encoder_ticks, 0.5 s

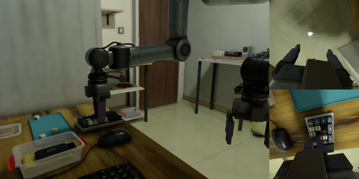R joints -6 -6 43 101 8 -92 -6, 283 -490 43, 1 0 -100, -71 -70 0, 20. L joints -1 1 -44 90 8 -88 36, 321 -11 19, 0 0 -100, 0 -100 0, 94. Torso joints 516. Base. Camera 910 -208 308, -94 -23 -24, -23 97 -1
1977,1983,2537,3192,2141,1002,1979,20,2032,2060,1549,3074,2137,1042,2458,94,516,0,0,2048

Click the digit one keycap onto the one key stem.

1973,1990,2527,3200,2144,990,1987,2,2032,2060,1549,3075,2137,1042,2458,94,516,0,0,2048
